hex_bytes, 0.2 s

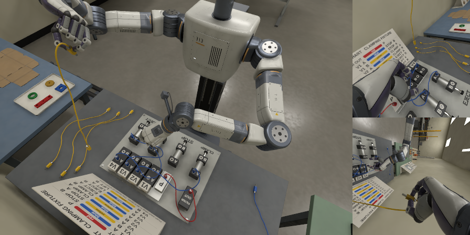R -280 320 431, -11 62 -78, 99 -2 -16, 2, tips 17 34 106, 18 58 108, 6 45 63, -10 43 56, -22 42 51. L -88 680 374, -17 94 30, 87 0 50, 21, tips 15 -22 124, 15 -72 125, 6 -44 74, -10 -40 66, -21 -39 60. Base. Camera 897, 3 82 57, 100 -3 0

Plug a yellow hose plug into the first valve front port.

81B9B17006FD7CB722FFF80D83A7CD80D7CD7CD800800800800800800800800800800800800800800800C98800800800800800800800800800800800800800800800800800800
